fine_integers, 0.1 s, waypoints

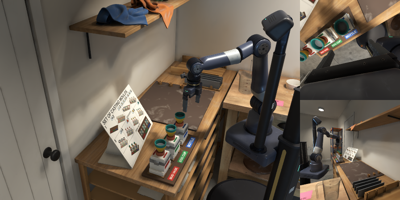R 219 404 260, 2 1 -100, 27 -96 0, 110. Base. Camera -743 1324 1050, 72 -49 -50, -57 -82 -1
21919,40353,25996,-31093,-4222,-269,11000,0,0,0

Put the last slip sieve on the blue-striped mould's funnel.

18550,38366,27586,-31129,-4106,9,11000,84,-56,1
